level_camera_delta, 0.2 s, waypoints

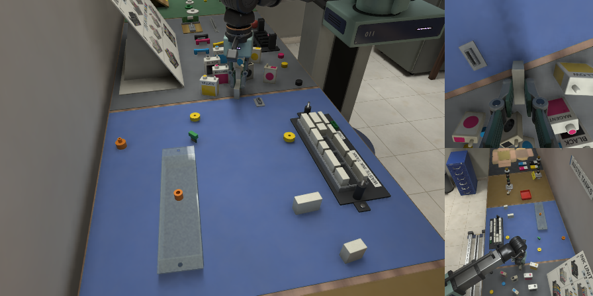R 33 439 774, -1 100 0, -99 -1 16, 15. Base. Camera 480, -2 66 75, 100 2 0

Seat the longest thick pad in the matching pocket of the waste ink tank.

R500502500501500499495 B500500500
